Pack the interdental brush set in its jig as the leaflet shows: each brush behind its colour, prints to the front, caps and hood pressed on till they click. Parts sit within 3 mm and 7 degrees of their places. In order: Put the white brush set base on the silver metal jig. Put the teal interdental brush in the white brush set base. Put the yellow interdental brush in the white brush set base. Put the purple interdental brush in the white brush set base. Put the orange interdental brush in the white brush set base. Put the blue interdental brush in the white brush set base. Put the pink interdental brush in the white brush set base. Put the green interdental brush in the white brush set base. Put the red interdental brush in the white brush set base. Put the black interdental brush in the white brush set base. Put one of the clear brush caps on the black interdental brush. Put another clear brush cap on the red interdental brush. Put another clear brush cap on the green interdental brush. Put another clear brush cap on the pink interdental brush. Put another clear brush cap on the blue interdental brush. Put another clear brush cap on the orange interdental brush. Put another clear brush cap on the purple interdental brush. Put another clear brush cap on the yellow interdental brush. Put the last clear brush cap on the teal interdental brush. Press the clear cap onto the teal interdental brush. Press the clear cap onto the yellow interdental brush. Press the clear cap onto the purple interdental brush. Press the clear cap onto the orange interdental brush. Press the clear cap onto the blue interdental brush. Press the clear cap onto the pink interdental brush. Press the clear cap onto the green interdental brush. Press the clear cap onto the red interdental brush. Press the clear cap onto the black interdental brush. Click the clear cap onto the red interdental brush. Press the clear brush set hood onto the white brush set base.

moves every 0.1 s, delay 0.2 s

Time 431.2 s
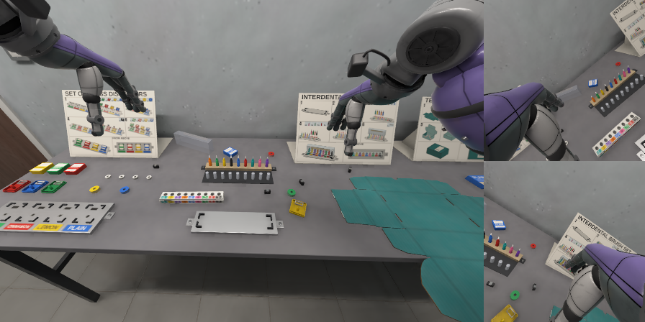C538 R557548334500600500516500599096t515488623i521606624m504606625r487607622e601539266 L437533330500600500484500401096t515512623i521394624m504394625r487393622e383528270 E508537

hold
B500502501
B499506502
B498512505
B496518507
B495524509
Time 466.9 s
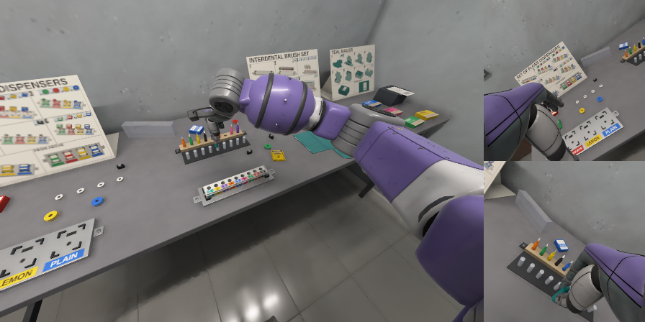C545 R477583357499600504459496591000t514535624i516556626m507545563r490542556e560548317 L388531252500600500542500409096t515512623i521394624m504394625r487393622e385526170 E475545

R494504448
R495508450
R496514456
R496518468e492510498
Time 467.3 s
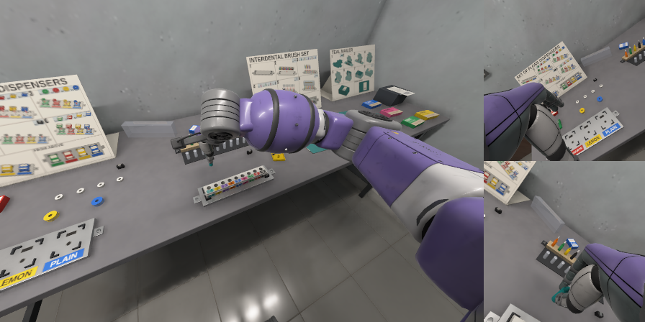C545 R474583335498600506459494591000t514535624i516556626m507545563r490542556e560551316 L388531252500600500542500409096t515512623i521394624m504394625r487393622e385526170 E475545

R498519483500500500500e496508498
R499514495
R500508499t503514495r500501499
hold
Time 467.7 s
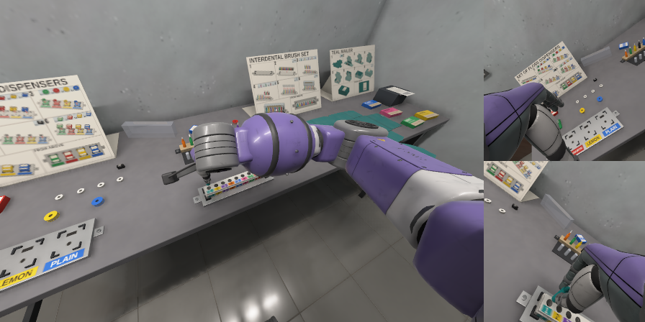C545 R473591324498600506459494591000t514535624i516556626m507545563r490542556e557555316 L388531252500600500542500409096t515512623i521394624m504394625r487393622e385526170 E475545

R500500500
hold
R500501500
R501503500499500501500
R501504500499500502500
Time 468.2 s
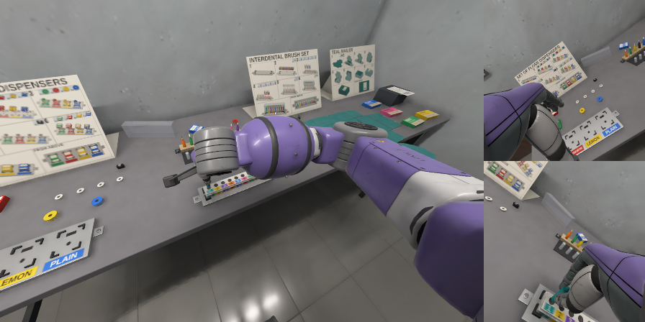C545 R473592324498600505459494591000t515535624i516556626m507545563r490543555e558556315 L388530252500600500542500409096t515512623i521394624m504394625r487393622e385526170 E475545

R501505500
R500507500
R500509500
R500510500
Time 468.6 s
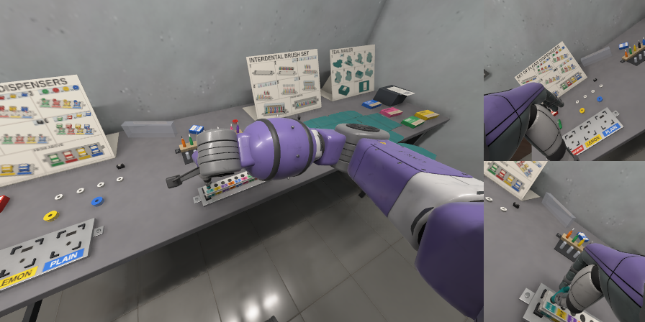C545 R473593323496600505459494591000t515535624i516556626m507545563r490543555e559557315 L388530252500600500542500409096t515512623i521394624m504394625r487393622e385526170 E475545

R500510500
R500508500
hold
hold
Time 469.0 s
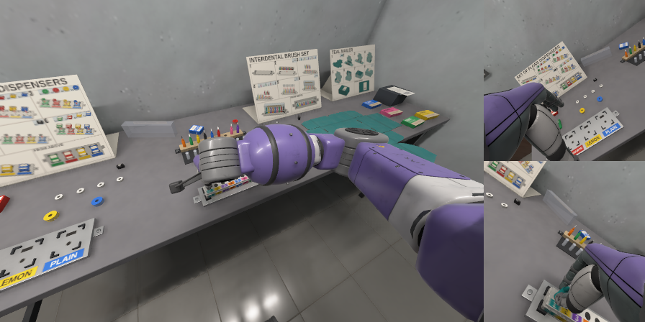C545 R473597324496600505459494591000t515535624i516556626m507545563r490543555e559559314 L388530252500600500542500409096t515512623i521394624m504394625r487393622e385526170 E475545

hold
Rt501507498i501493498
R500499500t499500500i500499500
R500498500t500499500i500501500
R500497500t500498500i500501500
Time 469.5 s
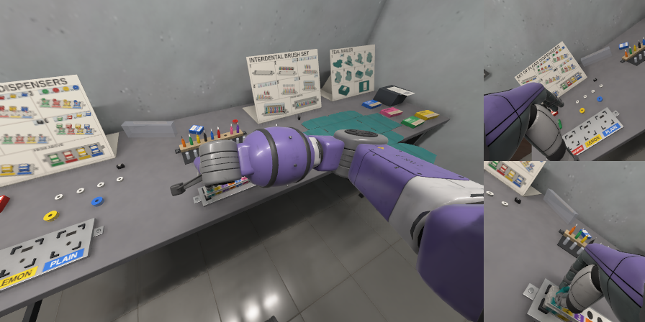C545 R473598323496600505459494591000t515535624i516557626m507545563r490543555e559559314 L388530252500600500542500409096t515512623i521394624m504394625r487393622e385526170 E475545

R500491500t501498500i500502500
R500482500t501498500i500503500
R499470503t500493500i499509499m500499504r500498504e497483506
R497463509t500494500r500497506
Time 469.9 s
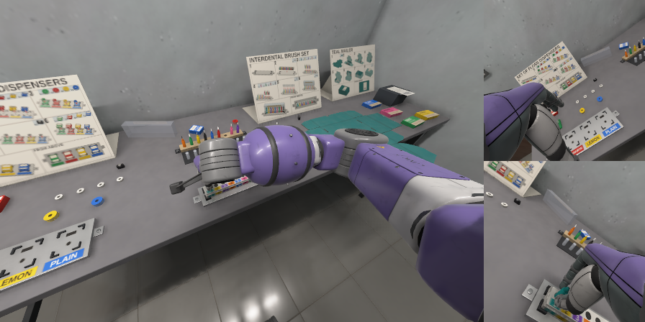C545 R473596324496600505459494591004t515533624i516559626m507545563r490543555e559559314 L388530252500600500542500409096t515512623i521394624m504394625r487393622e385526170 E475545

R492470525499500500500t500496500m500499508r500497507
R487482541499500499500m500500505r500499506
R484492549499500499500m500501504r500500505
R483496550499500499500m500500502e485492504
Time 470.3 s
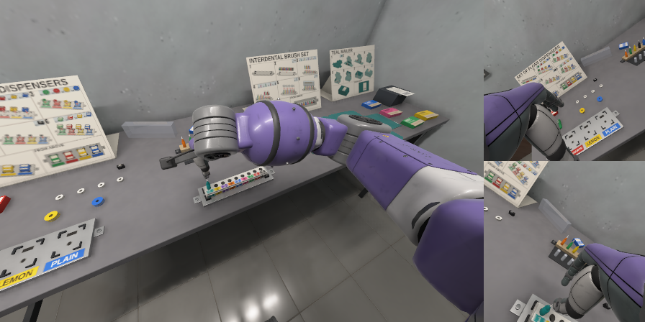C545 R472584329496600504459494591014t515527624i515567625m507544568r490540561e557552317 L388531252500600500542500409096t515512623i521394624m504394625r487393622e385526170 E475545

R483499550499499499500m499500502e482491504
R483500551m499500502e480493503
R483501551500500500500m500500502e475493502
R483502551499500499500m500500502
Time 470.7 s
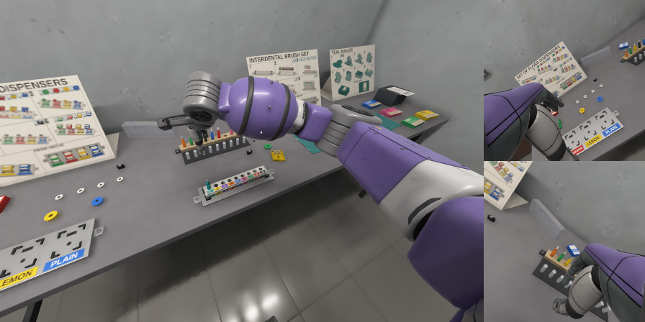C545 R465581350498600502458498591014t515526624i515568625m507544572r490540566e550548319 L388531252500600500542500409096t515512623i521394624m504394625r487393622e385526170 E475545

R484506551
R484512549
R487523541501500500500
R489532532
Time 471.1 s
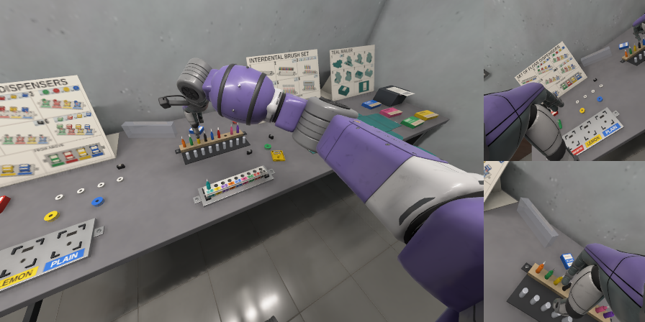C545 R458582371500600499458501591014t515526624i515568625m506543574r490540566e537545319 L388531252500600500542500409096t515512623i521394624m504394625r487393622e385526170 E475545

R494534519
R498531508
R500523502
R500517500
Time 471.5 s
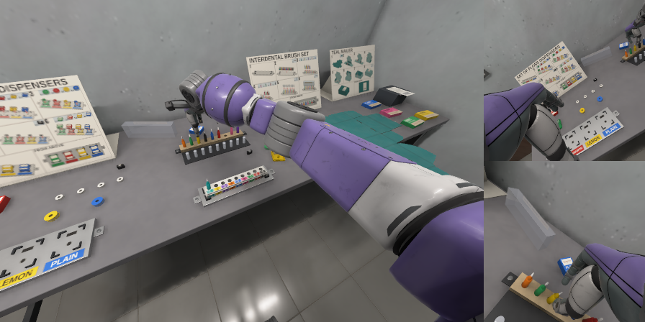C545 R454593385500600499458501591014t515526624i515568625m506543574r490540566e523546316 L388531252500600500542500409096t515512623i521394624m504394625r487393622e386526170 E475545

R499509500
hold
hold
hold
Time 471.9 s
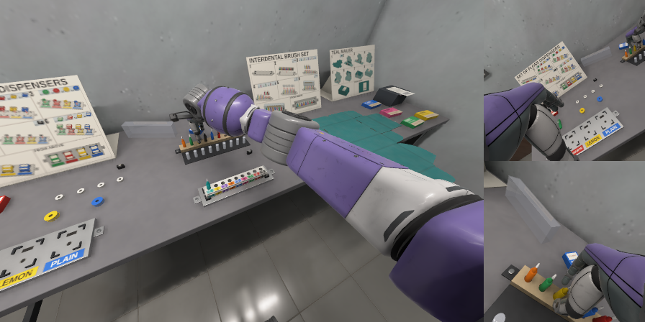C545 R454601386500600500458500591014t515526624i515568625m506543574r490540566e522550315 L388531252500600500542500409096t515512623i521394624m504394625r487393622e385526170 E475545

R501500500t500505500i500496500
hold
Ri500496500
Rt500504500i500496500
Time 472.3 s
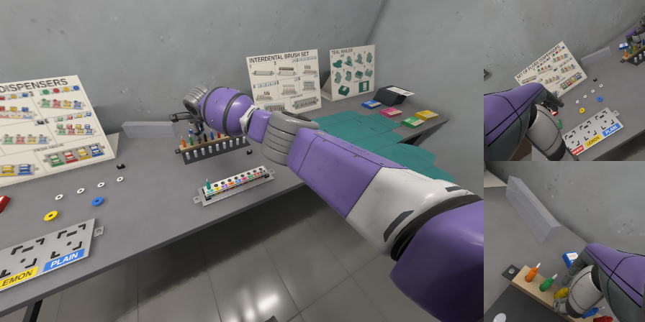C545 R454601386500600500458500591011t515529624i515566625m506543574r490540566e522550315 L388531252500600500542500409096t515512623i521394624m504394625r487393622e385526170 E475545

Rt500504500i500496500
Rt500504500i501496500
Rt500504500i501495500
Rt500504500
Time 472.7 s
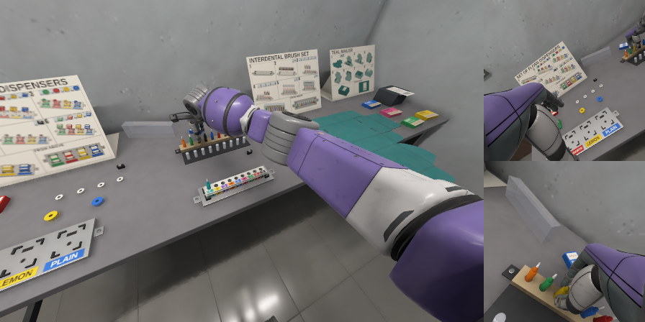C545 R454601386500600500458500591004t515534624i515562625m506543574r490540566e522550315 L388531252500600500542500409096t515512623i521394624m504394625r487393622e385526170 E475545

Rt500500499i500499500
Rt500505498i500495498m500500499r500500499
Rt501511496i501489496m500500497r500500497
Rt501514495i502487495
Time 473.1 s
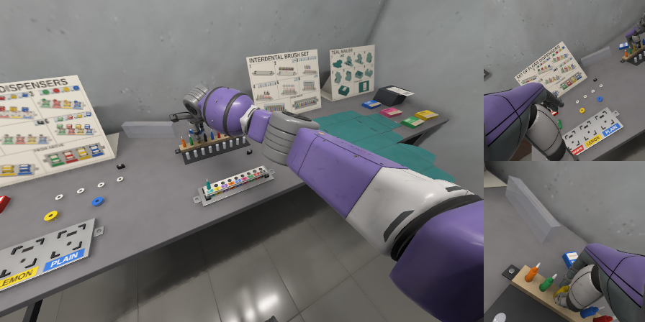C545 R454601386500600500458500591002t515535624i516560626m506544574r490540566e522550315 L388531252500600500542500409096t515512623i521394624m504394625r487393622e385526170 E475545

R500497500m500500497r500500497
R500491500m500500497r500500497
R501481499m500500497
R502471497m500500497r500500497e508486507
